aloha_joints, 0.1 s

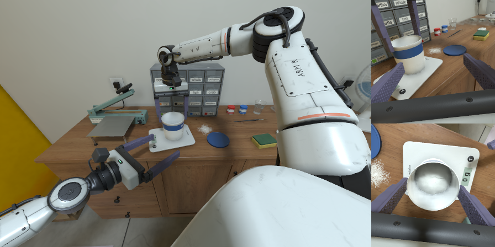R joints -43 137 33 81 -55 77 -129, 513 -378 926, 2 -1 -100, 56 83 0, 107. L joints 78 15 -98 97 139 -2 118, 416 -241 911, 7 -98 -18, -100 -7 0, 128. Torso joints 254. Camera 131 -64 1240, 56 -59 -58, -72 -69 0
[1.361, 0.267, -1.712, 1.698, 2.421, -0.038, 2.058, 1.00, -0.745, 2.385, 0.568, 1.421, -0.958, 1.336, -2.253, 0.83, 0.254]

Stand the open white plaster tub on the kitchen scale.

[1.361, 0.267, -1.712, 1.698, 2.421, -0.038, 2.058, 1.00, -0.752, 2.383, 0.565, 1.426, -0.962, 1.324, -2.250, 1.00, 0.254]
